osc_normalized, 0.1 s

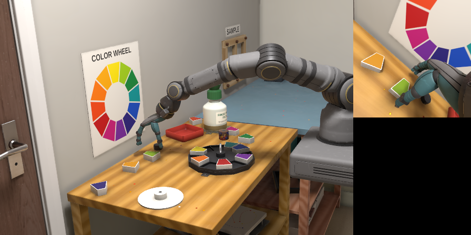R 645 225 58, 0 13 -99, 100 2 0, 77, tips 13 -6 105, 18 84 106, 4 84 106. Base. Camera -123 1344 552, 48 -83 -29, -87 -49 -6

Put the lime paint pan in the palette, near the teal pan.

[0.000, 0.000, -0.009, 0.000, 0.000, 0.000, -0.91, 0.000, 0.000, 0.000, 0.000, 0.000, 0.000, 0.000, 0.000, 0.000, 0.000, 0.000, 0.000]
